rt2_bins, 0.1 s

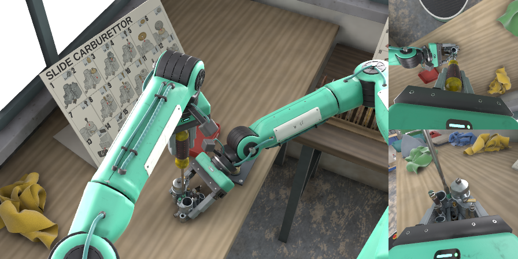R 561 -60 20, 26 85 -47, 96 -29 -1, 75. L 559 -57 250, 2 0 -100, 45 90 0, 31. Base. Camera 139 433 1053, 40 -51 -76, -79 -61 -1

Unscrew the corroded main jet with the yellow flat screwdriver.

0 128 128 128 128 128 128 103 128 128 128 127 128 127 255 128 128 128
